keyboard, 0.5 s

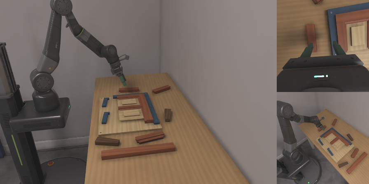R -110 558 1355, 36 93 2, 7 -1 -100, 69. Base. Camera 655, -1 43 91, 100 3 0

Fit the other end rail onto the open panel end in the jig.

> d6 f41 w55 j1
